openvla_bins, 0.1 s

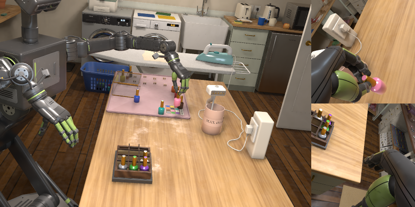R -308 105 1071, -10 91 41, 97 19 -18, 96, tips 15 -12 123, 21 106 124, 4 106 125, -13 107 122, -28 104 102. L 111 -58 1631, -6 93 37, -72 -29 63, 5, tips 15 -37 124, 24 -60 126, 6 -55 124, -10 -43 56, -22 -42 51. Base. Camera 1626, 11 -91 -41

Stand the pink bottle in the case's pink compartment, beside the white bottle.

128 128 128 128 128 128 255 128 128 128 128 128 128 128 128 128 128 128 128 128 128 128 121 134 112 128 128 128 0 128 128 128 128 128 128 128 129 128 128 128 128 128 128 128 128 128 128
